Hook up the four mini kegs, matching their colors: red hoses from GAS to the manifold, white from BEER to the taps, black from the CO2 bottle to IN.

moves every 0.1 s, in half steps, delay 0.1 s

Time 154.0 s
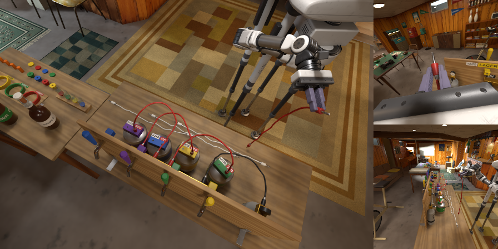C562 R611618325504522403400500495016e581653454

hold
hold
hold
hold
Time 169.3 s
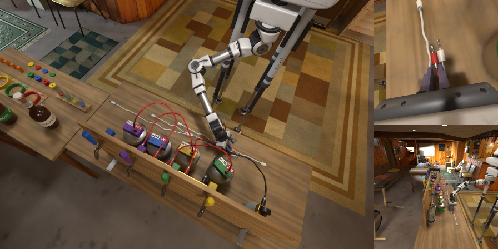C562 R580769348551582473454499411013e525701449

hold
R500512502
R504512502
R514512497
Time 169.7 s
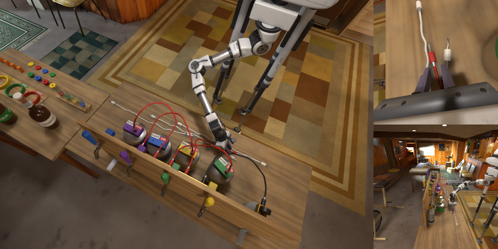C562 R579768348551581472453499412026e525701449

R526510491e509512482
R537510485e511514476
R537510485e509510476
R526512489
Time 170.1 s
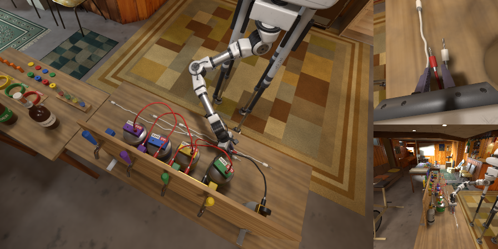C562 R584769346551582473453500411027e526702446

R514514495500498500473
hold
hold
hold
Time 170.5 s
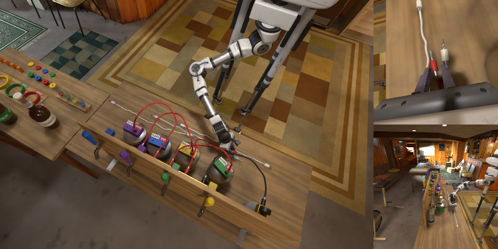C562 R584769346551582474454500411025e526702445

hold
hold
hold
hold
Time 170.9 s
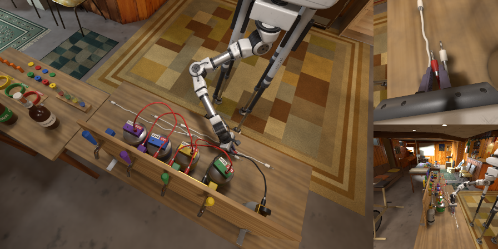C562 R585769346552582474455501411016e526702444

hold
hold
R502492498
R502472504498500500500
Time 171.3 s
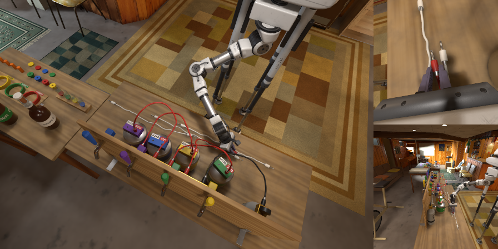C562 R585769346552582474455501411016e526702444

R511462524500492500500
R520466549500482500500
R529482567500474500500
R533498571500472498500
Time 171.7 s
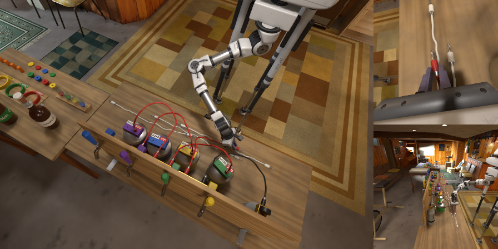C562 R588763352553582478461500408016e524699447

R526516557502478498500
R517528535502488500500
R507530514500494500500
R502524504500498500512e508516504
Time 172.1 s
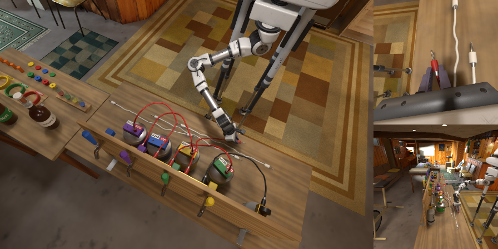C562 R593766362556582485473501404016e524699451

R500514500
R500506500
hold
R500500500
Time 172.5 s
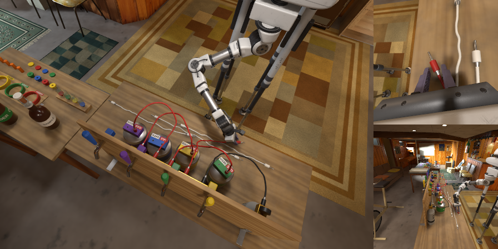C562 R593768362556582485474500403028e525701452

R508502496
R518506495
R516510497
R506510498
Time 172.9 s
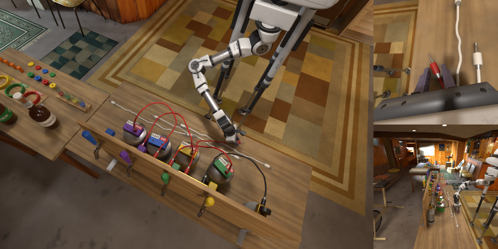C562 R595769362556582485474501403028e525702451

R500506500
hold
hold
R500500500500500500472
hold
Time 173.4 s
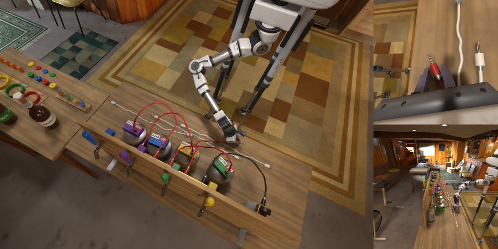C562 R595770362556582485474501403028e525702450

hold
hold
hold
hold
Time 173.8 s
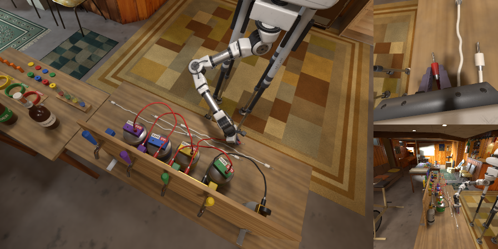C562 R595770362556582485474501403017e525702450

hold
hold
hold
R498478498
R494452496498500502500
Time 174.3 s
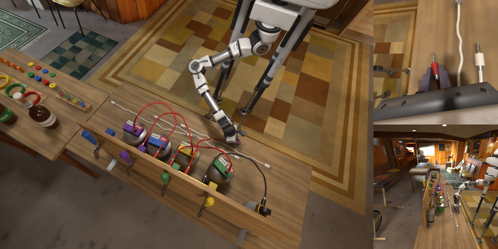C562 R595770362556582485474501403017e525702450

R480416495492496508500
R464392501483490513500
R444382508475484523500e468426537
R429384515469478531500e472422553
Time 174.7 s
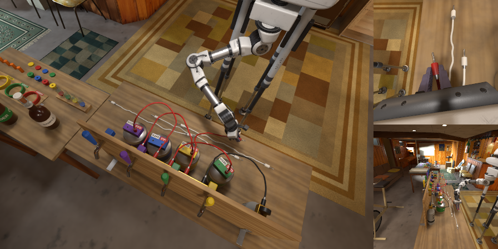C562 R588750362549585480480488403017e520690454

R423388517466476537500e476418559
R419388519466474539500
R417392519468474541500
R411392516470474541500
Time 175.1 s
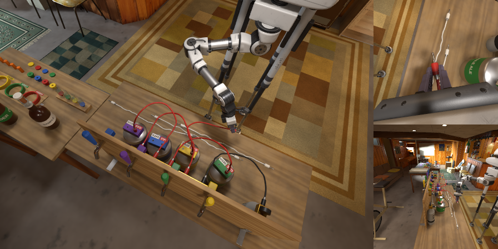C562 R575730365533589468500466406017e516677463

R407396514472474543500
R403398514474474543500
R397404514476474545500
R395406512478474547500e517456565
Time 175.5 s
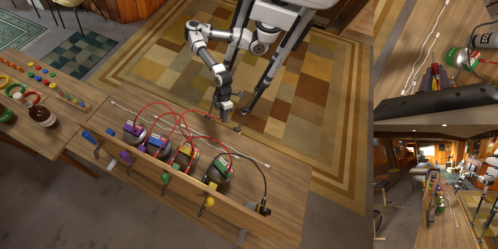C562 R554707369511588454532453418017e517659481

R391408512480476547500e520466561
R391408512480476547500
R386410507482476549500
R384416503484476553500
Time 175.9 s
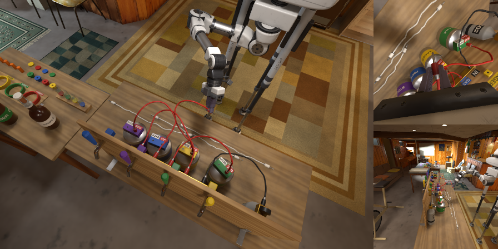C562 R532688371492581442561458432017e521653493

R378426491486478555500
R373440479486478557500
R371464465488480556500
R374492453490482554500
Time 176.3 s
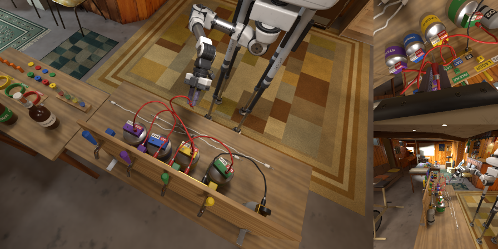C562 R511677368475570433580477445017e523651496

R392536448492486546500
R414574450495490536500
R448604456497496520500
R470614459500498508500e488574459
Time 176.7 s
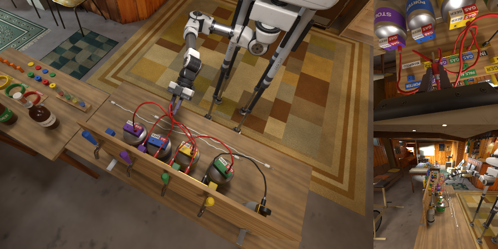C562 R490684359463558427589499454017e521658492

R476598445
R469574431
R463546424
R465530431
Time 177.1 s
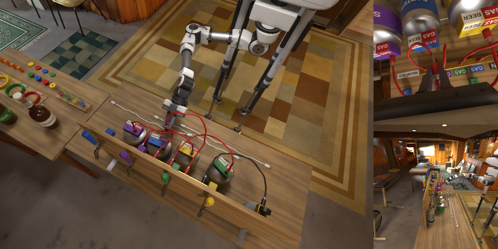C562 R483703345462557427589500454017e517670478

R472516447
R483510465
R493504484
hold
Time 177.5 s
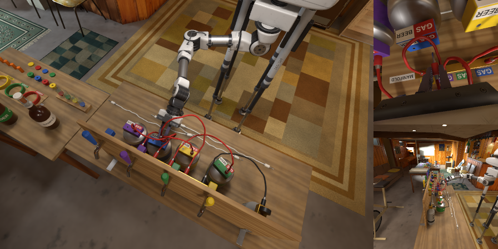C562 R479705337462557427589500454017e516671470

hold
hold
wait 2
R500518502504500498500
R502534502506500498500
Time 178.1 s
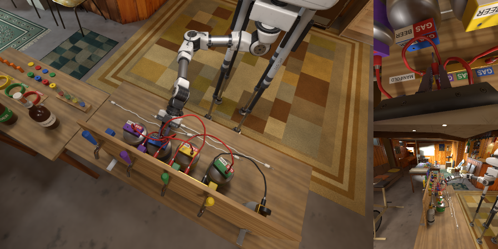C562 R479706337462558427589500454017e516671469

R502536502506500498500
R500524500
R500516500
R500516500
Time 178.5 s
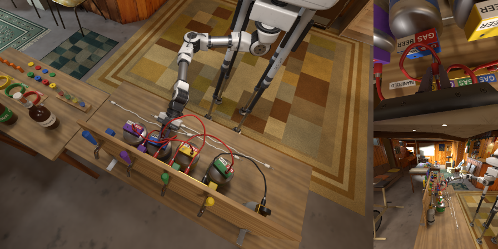C562 R479711337463560429589500454017e516673468

hold
hold
hold
hold
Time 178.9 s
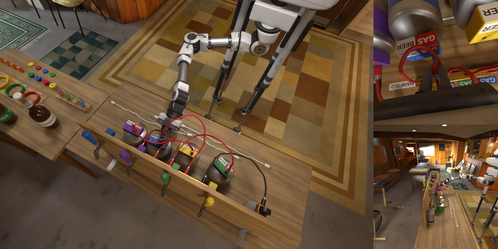C562 R479713337463559429589501454017e516674468

hold
hold
R502512502
R502522502
R502530502
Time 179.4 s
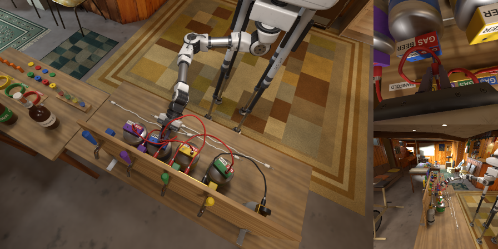C562 R479714337462559428589501454017e516674468

R502534502504500496500
R502542500508500494500e502514490
R502546500510500494500e502512490
R502548502510500494500
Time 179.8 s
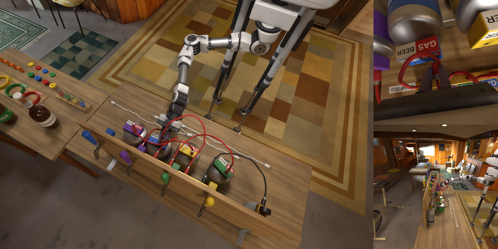C562 R479716337463559428589500454017e517677468

R502552502510500494500
R502552502
hold
hold
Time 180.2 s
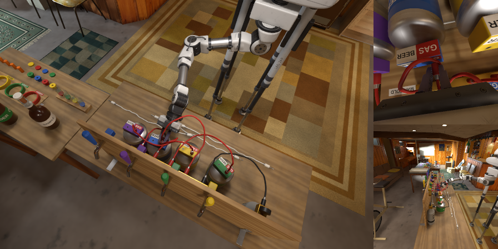C562 R478718337463559429589500454017e517678467

hold
hold
R502536502
R502542500510500492500
R502546500512500490500
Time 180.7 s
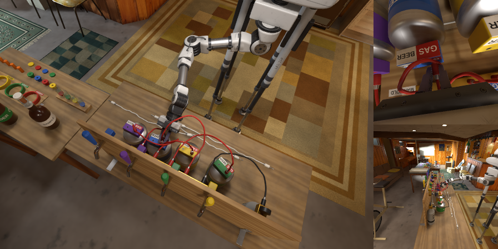C562 R478718337463560429589500454017e517678467

R502548500
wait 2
R502548500
R502546500
R502524502506502498500
R502500502502502500500
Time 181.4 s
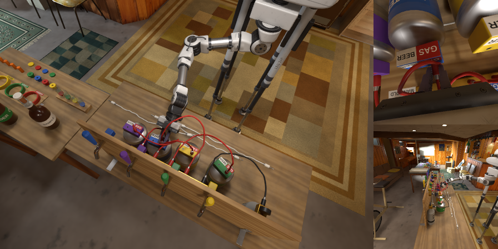C562 R478719337464561429589499454017e516677467

R502494502500500500500
R502492502500500500512
hold
hold
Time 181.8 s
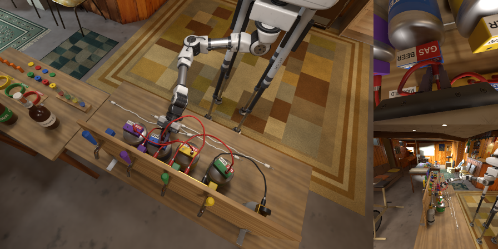C562 R478719337463561429588499453017e517677467

hold
hold
hold
R500500500
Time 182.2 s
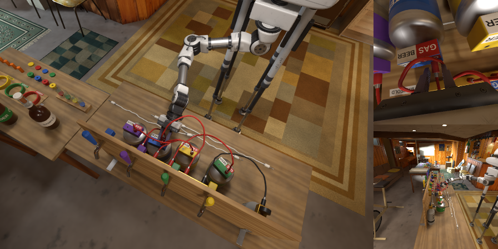C562 R479717337463560429589499454029e517677468

R506488512496500502500
R513472529490500504500
R522446545480500507500
R528418553472502511500
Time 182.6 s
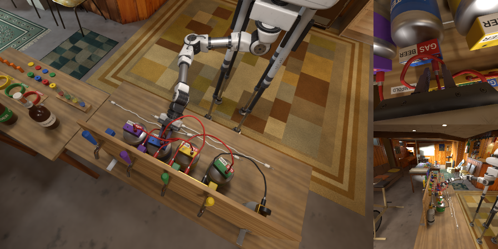C562 R480715340463558428589499454029e517677472

R528390553463504515500e532550587
R528376553461504514500e537554580
R533382567466504511500e539538580
R543402586476502503500e542516590
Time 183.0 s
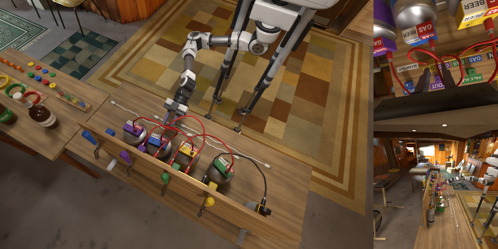C562 R486692352457534417588496452029e525686492

R550426604484504489500e548498600
R550446608491508476500e548482596
R536470590492516452500e535476569
R519488563493522432500
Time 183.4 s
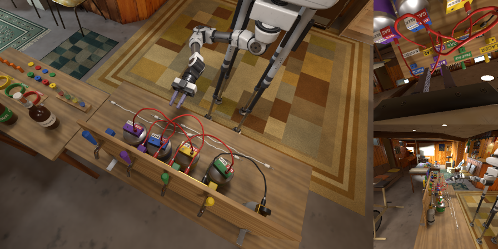C562 R496678372456530416584482449029e533684510

R506500540491528420500
R501504532493532420500
R499504528493536422500
R497504528495540424500
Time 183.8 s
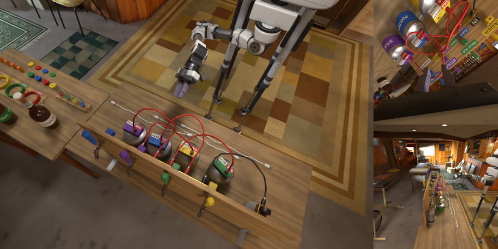C562 R498678380459546421557445439029e533682511

R497504528497544426500
R497504528497548428500
R497502528499552430500
R499502528501554432500
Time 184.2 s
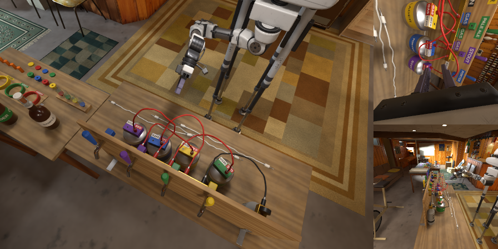C562 R497679387467565432496427432029e530678507

R499502528503556434500
R499502530503560438500
R499500530504564440500
R499500530508566444500
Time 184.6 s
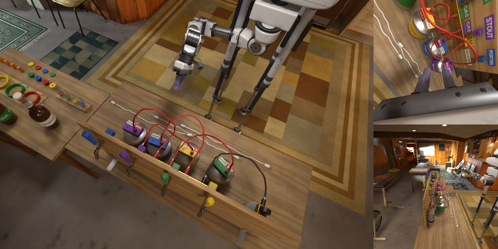C562 R497679392474578444446440441029e528673505

R499500530510566446500
R499500530510568450500
R499500530512572454500
R501500528514570459500
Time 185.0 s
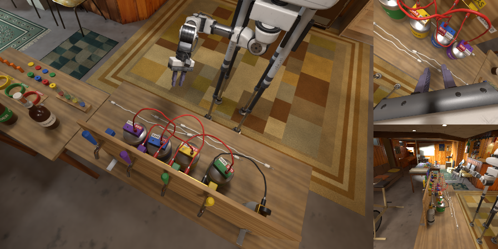C562 R497678398484591460406474478029e525663501

R501500526515564465500
R499498522513552473500
R499498516509538482500
R500500510506524488500
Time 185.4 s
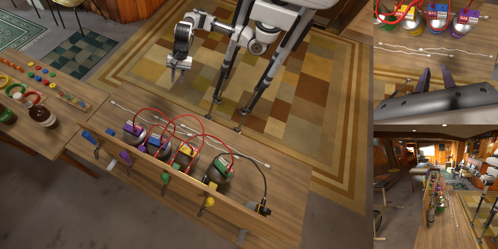C562 R497678403492596473401495514029e524658499

hold
R500500500
R500500500500500500500
hold
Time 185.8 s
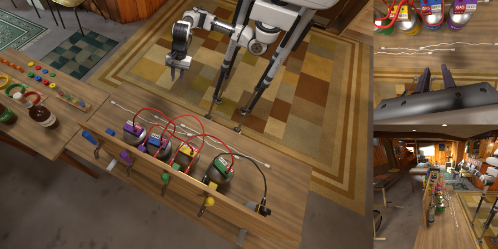C562 R497678404494597477403500525029e523656498

hold
R496514498502512500500
R494530498506528502500
R488554494508550504500
R484570493510566506500
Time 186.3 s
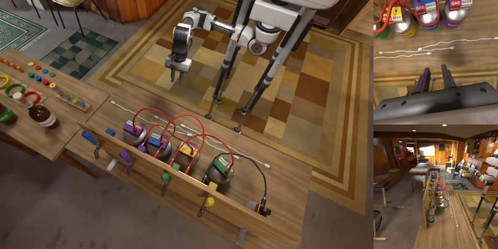C562 R496682404491598480407499537029e523656498

R482582491510574510500
R482584491510576512500
R482584491505578516500
R482582491501578518500
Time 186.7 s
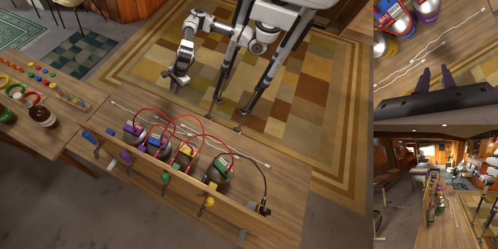C562 R492700402476597497443488581029e521657492

R482582491499576522500
R482582491497576524500
R482582491495576528500
R482582493493574532500
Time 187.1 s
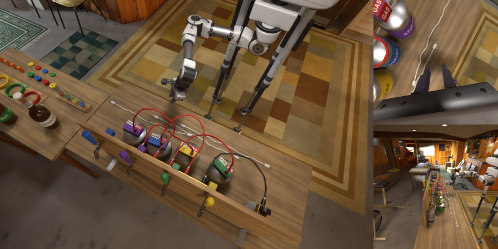C562 R488715401465593510487485598029e519660486

R480588493489572534500
R474596493487568535500
R464608495489554530500
R456612496493536522500
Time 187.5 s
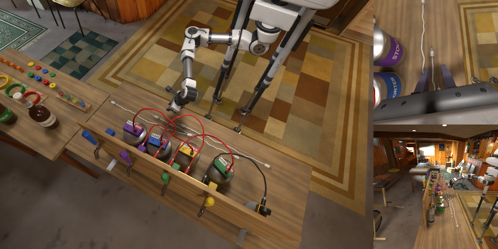C562 R484733399452585524537495593029e517670476

R454600500496518512500
R460580502
R470554503
R482534501
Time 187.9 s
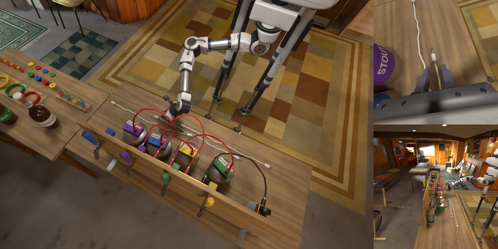C562 R475752399449582528548500588029e518681470

R490516500
hold
hold
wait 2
R490508506500498500500
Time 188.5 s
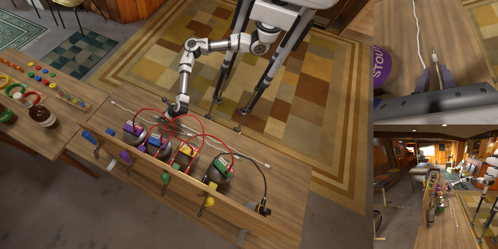C562 R473755399449582527548500588029e518683469

R478520511500496500500
R465534517500492498500
R459542518500490498500
R463544519500492500500
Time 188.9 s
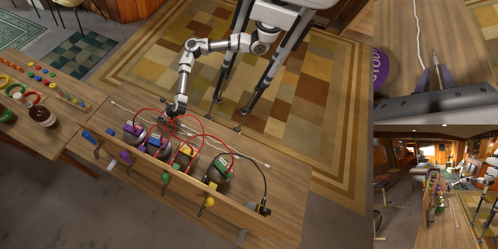C562 R468760402449582525544500590029e519685471

R473540513
R484536507500498500500
R490532504
R494524502
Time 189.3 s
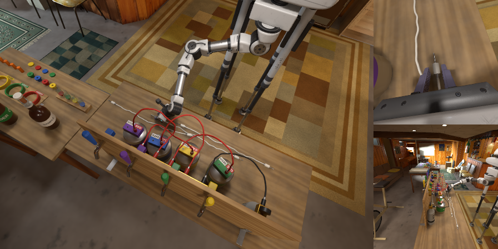C562 R463768404448582524542500591029e519688470

R498514502
R498508502
hold
hold
